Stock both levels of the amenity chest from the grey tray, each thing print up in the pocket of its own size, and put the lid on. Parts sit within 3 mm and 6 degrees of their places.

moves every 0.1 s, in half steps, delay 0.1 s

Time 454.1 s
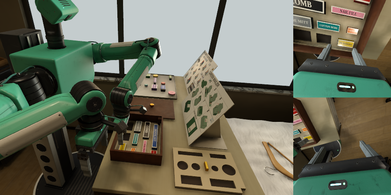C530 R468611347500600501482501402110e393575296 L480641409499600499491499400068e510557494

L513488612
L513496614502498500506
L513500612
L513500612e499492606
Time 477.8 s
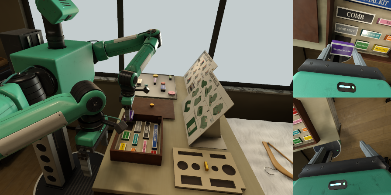C530 R468611347500600501482501402110e392576296 L483639445500600505491505400068e512554526

L498556502498500502500
L498562502
L500552502
L500536502
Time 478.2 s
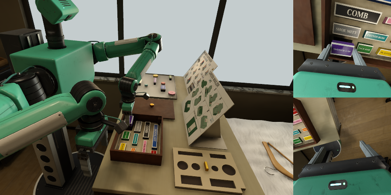C530 R468611347500600501482501402110e393576296 L483651445499600504491504400068e514563524

L498524502
L498516502
L498510502
hold
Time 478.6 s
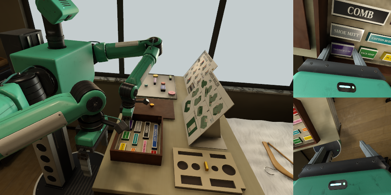C530 R468611347500600501482501402110e392576296 L483656445499600504491504400068e514565523

hold
hold
L498498502500500500510
L500498502500500500506
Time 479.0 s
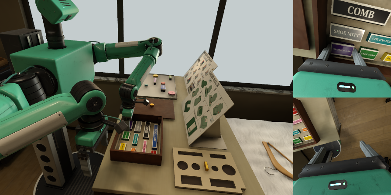C530 R468611347500600501482501402110e392576296 L483656445499600504491504400071e514565523

L500498500
hold
hold
hold
R506504518498514500460 L498474502
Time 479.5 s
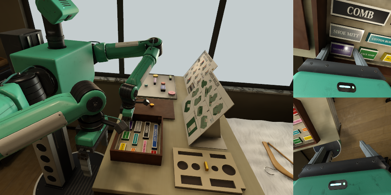C530 R468611347500600501482501402110e392576296 L483656445499600504491504400074e514565523

R517510538500528500460 L498446504e492464506
R527516555500534500460 L500426518
R532520567500536500460 L505422540
R534520573500538500472 L510444572
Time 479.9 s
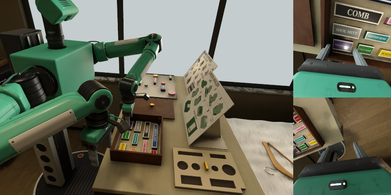C530 R472614353500600500466500406062e400575296 L483647446500600504491504400074e513559526

R536520575500538498500e584488516 L514472598498500500500
R536522575500538498500 L517492612
R536522575502538500500 L517498612500500500471e461504623
R536522571502538500500 L517502610500500500500e451506621
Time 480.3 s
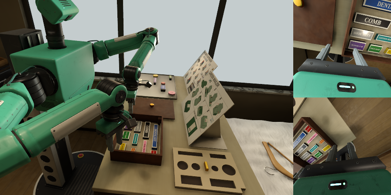C530 R480620371500600500439500421034e423573301 L487639467500600503491503400074e505555556

R536522569500538498500 L517502610e441512623
R534522571500538498500 L515504612e431520622
R534522573502538500500 L515504612e423524616
R536522573502538500500 L517504610500500500500e413528610
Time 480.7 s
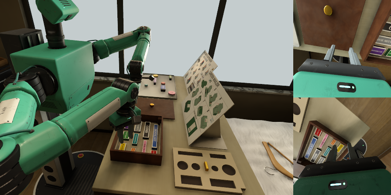C530 R488625386500600500419500442034e441573309 L491640491500600502491502400045e490559582

R536522571500538500500 L517502610e404530602
R536524571500538498500 L517502610500500500500e396536596
R534524569500538498500 L517502610e392540587
R534526569502540500500 L517504610500498500500e392544573
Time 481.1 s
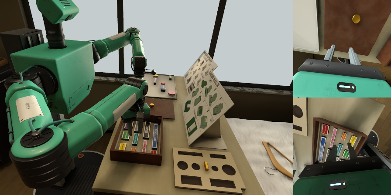C530 R496630401500600500406500467034e457574320 L495641515500600502491502400045e467567604

R534526567502538500500 L517504608
R529528557500538498500 L519504608500500500500
R523528545500536498500 L519502608
R515524532502530498500 L517502608
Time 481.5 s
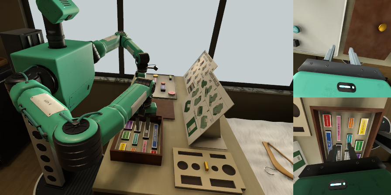C530 R503636415500600499400500495034e468577330 L499642539499600501492501400045e444577615

R506518518502520500500 L517502606500500498500
R502508506500510500500 L517504606
R500502500 L517506606500498500500e440532507
L516510594e456528505
